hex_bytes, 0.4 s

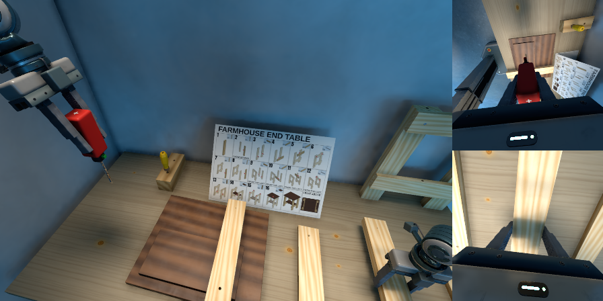R 510 758 246, 0 100 -1, 97 -1 -24, 74. L -305 310 398, 31 95 -6, 19 0 98, 42. Base. Head 11 40. Camera 819, 0 65 76, 100 0 0

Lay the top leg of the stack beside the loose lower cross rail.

852C568BD8008008008027FC800800800800800C0C800800800800800
